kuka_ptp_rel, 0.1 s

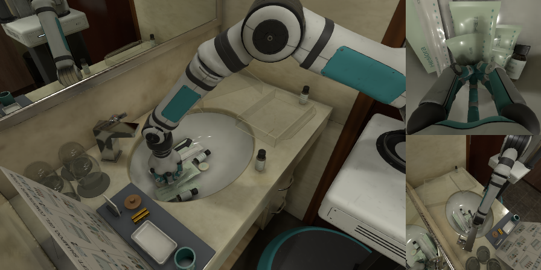R joints -24 61 82 -8 36 -84, 627 232 697, 5 -6 -100, -41 91 -8, 1, tips 0 -8 145, 10 -3 145, 6 7 145, -5 7 145, -10 -3 147. Torso joints 643. Base. Camera 149 565 1416, 50 -54 -68, -76 -65 -4

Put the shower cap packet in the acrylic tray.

GRIP(0.0)
SET_ring({ring_x -1.1, ring_y 1.5, ring_z 1.0})
